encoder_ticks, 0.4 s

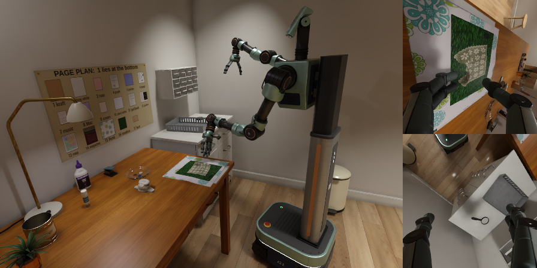R joints 103 6 16 7 -113 -65, 692 -273 517, 10 13 -99, 46 88 16, 126, tips 0 -75 146, 12 74 147, -12 74 147. L joints 19 -3 79 -47 -108 -83, 475 370 77, -21 66 -72, -22 69 69, 44, tips 0 31 146, 12 -30 147, -12 -30 147. Torso joints 715. Base. Camera -384 1271 640, 66 -68 -33, -73 -68 -6
3219,2115,2230,2128,758,1307,126,0,-75,146,12,74,147,-12,74,147,2265,2012,2951,1514,816,1108,44,0,31,146,12,-30,147,-12,-30,147,715,0,0,2048

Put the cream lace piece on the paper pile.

3221,2115,2226,2128,760,1307,126,0,-75,146,12,74,147,-12,74,147,2260,1968,3117,1475,766,930,45,0,31,146,12,-30,147,-12,-30,147,715,0,0,2048
